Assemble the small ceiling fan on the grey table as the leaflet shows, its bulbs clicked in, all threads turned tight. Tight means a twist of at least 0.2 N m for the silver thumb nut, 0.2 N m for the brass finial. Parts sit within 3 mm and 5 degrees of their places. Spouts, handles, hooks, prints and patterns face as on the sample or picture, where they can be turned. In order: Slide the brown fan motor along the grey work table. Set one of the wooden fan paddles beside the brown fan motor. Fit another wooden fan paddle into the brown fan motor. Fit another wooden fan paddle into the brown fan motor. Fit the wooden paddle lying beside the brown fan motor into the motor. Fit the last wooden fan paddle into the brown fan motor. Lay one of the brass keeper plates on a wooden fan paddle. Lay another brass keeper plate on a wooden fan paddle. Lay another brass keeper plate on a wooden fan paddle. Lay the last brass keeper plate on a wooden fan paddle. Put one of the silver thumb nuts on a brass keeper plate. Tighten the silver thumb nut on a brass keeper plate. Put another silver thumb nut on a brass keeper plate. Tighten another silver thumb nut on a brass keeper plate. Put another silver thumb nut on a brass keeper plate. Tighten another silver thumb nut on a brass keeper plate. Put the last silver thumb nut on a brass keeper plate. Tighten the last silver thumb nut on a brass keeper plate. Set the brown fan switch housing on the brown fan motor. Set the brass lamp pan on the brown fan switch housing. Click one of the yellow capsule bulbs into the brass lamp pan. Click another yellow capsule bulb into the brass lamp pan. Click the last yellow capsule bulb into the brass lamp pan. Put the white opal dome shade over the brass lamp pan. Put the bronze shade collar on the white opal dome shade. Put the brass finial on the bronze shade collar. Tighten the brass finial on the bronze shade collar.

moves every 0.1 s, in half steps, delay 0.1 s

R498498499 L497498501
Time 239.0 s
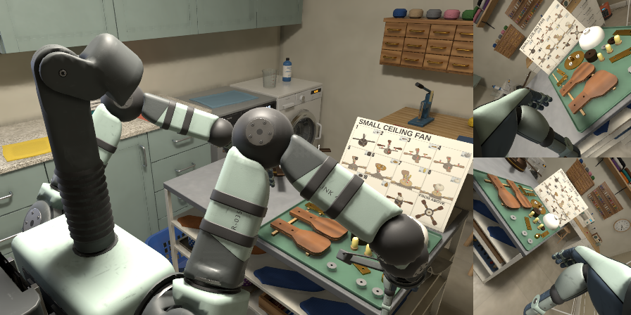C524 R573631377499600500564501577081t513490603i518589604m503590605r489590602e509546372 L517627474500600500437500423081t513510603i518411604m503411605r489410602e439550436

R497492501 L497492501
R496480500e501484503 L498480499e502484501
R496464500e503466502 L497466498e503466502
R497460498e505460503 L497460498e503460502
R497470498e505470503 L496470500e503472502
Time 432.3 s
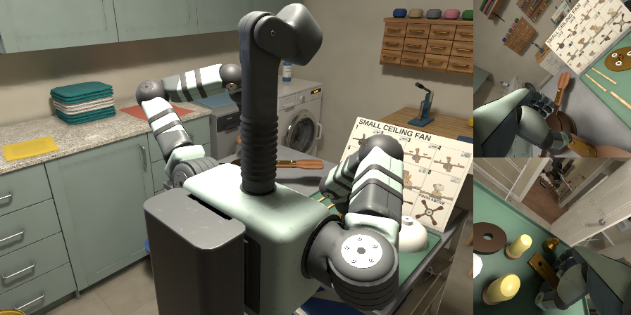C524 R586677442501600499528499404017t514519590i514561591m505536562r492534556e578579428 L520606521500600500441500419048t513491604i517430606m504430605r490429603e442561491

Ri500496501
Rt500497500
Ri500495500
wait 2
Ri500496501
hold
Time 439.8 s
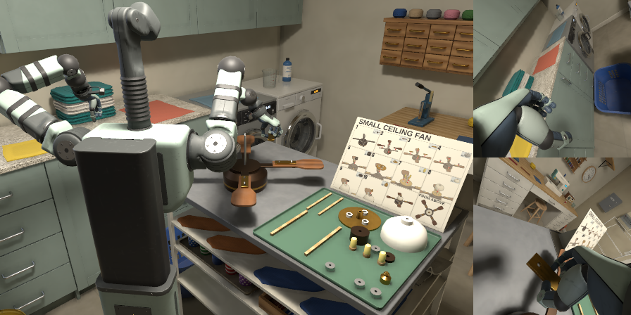C524 R529636598500600501600500490013t513521591i514555592m505538553r492536547e496554538 L357606584500600500508500400048t513491604i517430606m504430605r490429603e320562510

B512530530
B510523523
B507516515
B503508508
hold
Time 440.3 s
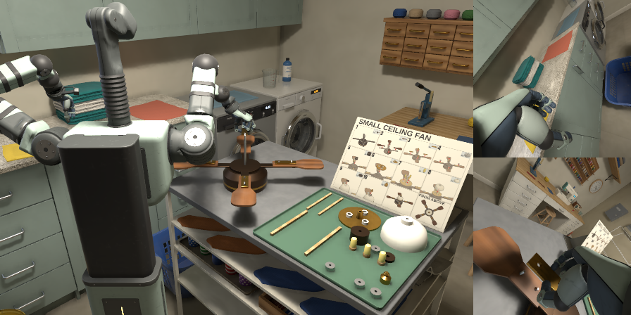C524 R505636612500600501600500499013t513521591i514555592m505538553r492536547e475554552 L335606583500600500516500401048t513491604i517430606m504430605r490429603e302561506

hold
hold
hold
hold
hold
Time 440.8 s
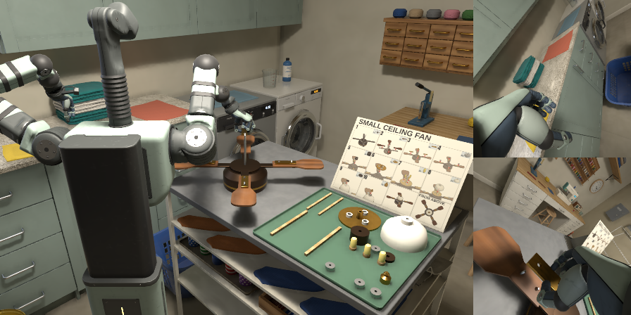C524 R506636612499600501600501499013t513521591i514555592m505538553r492536547e474554552 L335606583500600500517500401048t513491604i517430606m504430605r490429603e302562506

hold
hold
R506508494
R508520495
R508524495502502501500
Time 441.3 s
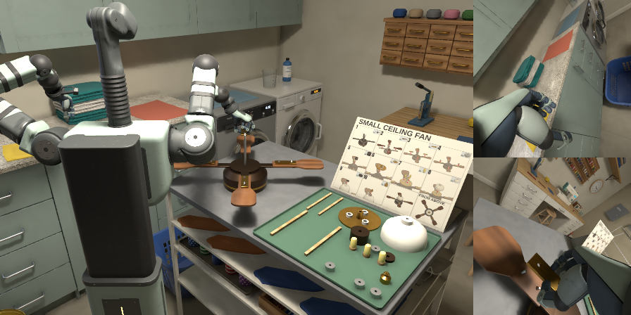C524 R506637611499600501600501499013t513521591i514555592m505538553r492536547e474554552 L335606583500600500517500401048t513491604i517430606m504430605r490429603e301562506

R508522495
R506514494
R503504495
hold
hold
R502514497506500499500
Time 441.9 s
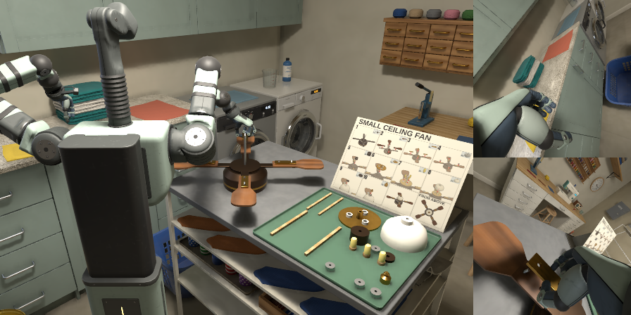C524 R507641611499600501600501498013t513521591i514555592m505538553r492536547e476556553 L335606583500600500516500401048t513491604i517430606m504430605r490429603e301562506

R503530495510498495500
R503536495510498495500
R503530495509498496500
R502518497
hold
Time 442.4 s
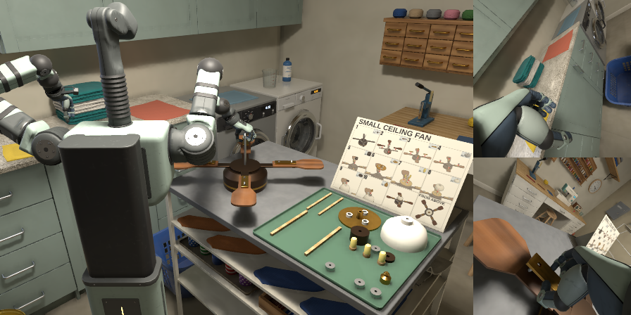C524 R507648611502600508600498499013t513521591i514555592m505538553r492536547e477558554 L335606583500600500517500401048t513491604i517430606m504430605r490429603e301562506

hold
hold
R504500498
R504502498
R504508498
R501512498
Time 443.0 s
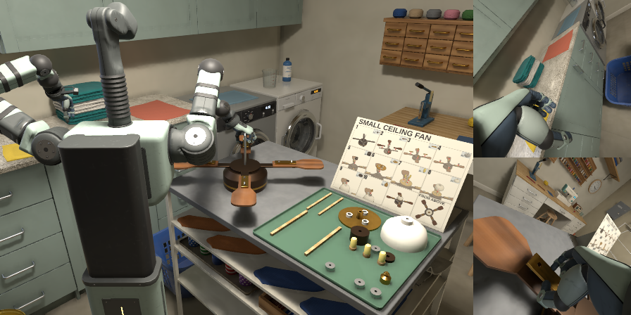C524 R507649611502600509600498500013t513521591i515555592m505538553r492536547e478558554 L335606583500600500516500401048t513491604i517430606m504430605r490429603e301562506

R501510498
hold
hold
hold
R502508497
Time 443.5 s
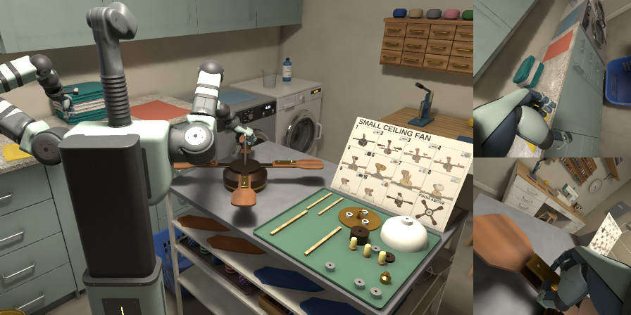C524 R507651611502600509600498500013t513521591i515555592m505538553r492536547e478559555 L335606583500600500517500401048t513491604i517430606m504430605r490429603e301562506

R502518497
hold
R502508497
hold
hold
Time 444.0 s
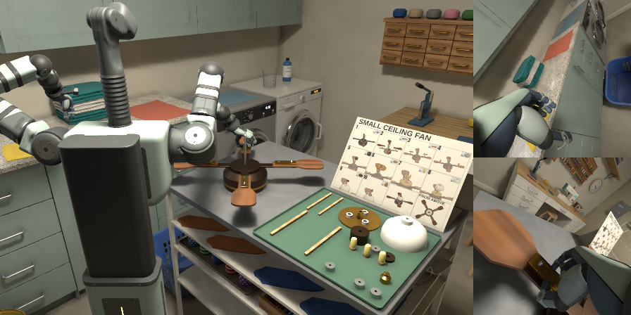C524 R507653611502600509600498500013t513521591i514555592m505538553r492536547e478561556 L335606583500600500517500401048t513491604i517430606m504430605r490429603e301562506

Rt500508497i502488494
R503500499t500503499i501496498
Rt500499500i500501500
hold
Rt500499500i500501500
R502500497t500499500i500501500
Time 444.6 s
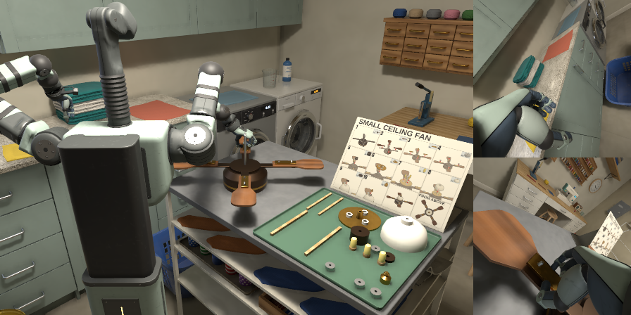C524 R507653611502600509600498500015t514520591i514556592m505538553r492536547e478561556 L335606583500600500517500401048t513491604i517430606m504430605r490429603e301562506

Rt499496500i499503500
Rt499492500i499508499m500499503r500499502
Rt499492500i499507499m500499506r500499504
R501500498t500494499i500504499m500498506r500499504
R501498498t500496499m500499506r500499505
R501484498t500498499m500500504r500499504
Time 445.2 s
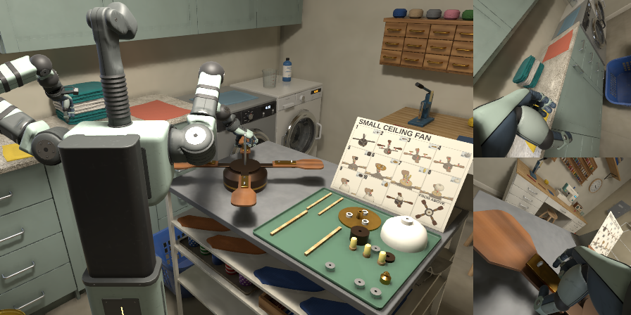C524 R508653611502600509600498500025t513513591i513564591m505537558r492535550e478561556 L335606583500600500516500401048t513491604i517430606m504430605r490429603e301562506

R501466498t501500499r500499504
R501456498t502503500m500500502
R500460496t502504500m500500501
R502474497t501503500
Rt499502500
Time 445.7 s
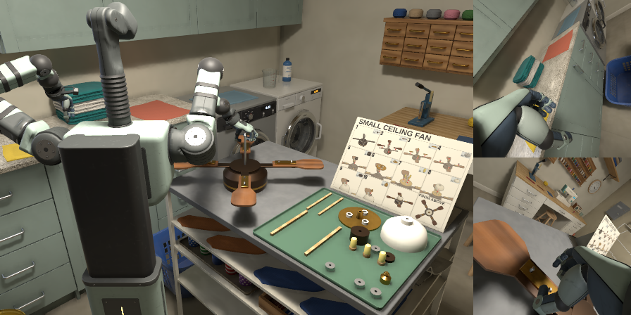C524 R507646611502600509600498500024t515513590i514564591m505536562r492534555e478557553 L335606583500600500517500401048t513491604i517430606m504430605r490429603e301562506

hold
hold
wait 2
Rt500500501i500501502m500500501
Rt500496507i500506509m500501510r500499504
Rt500487512i501516513m499511528r499501521
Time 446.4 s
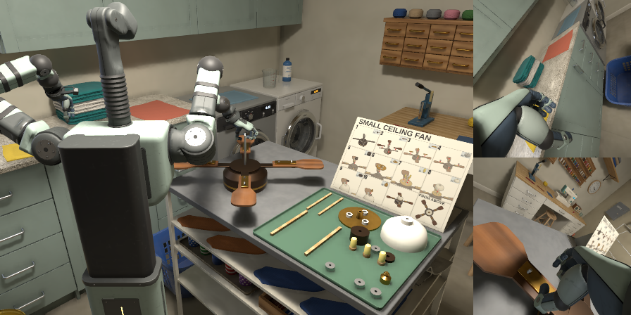C524 R508645611502600509600498500022t514516590i514564591m505536562r492534555e477556553 L335606583500600500517500401048t513491604i517430606m504430605r490429603e301562506

Rt500479512i503520511m498537540r498523542
Rt501478506i504516505m498549532r498546543
Rt499486502i503507501m499538516r499555525
Rt499493499i502504499m500521502r500535506
Rm500510499r500518498
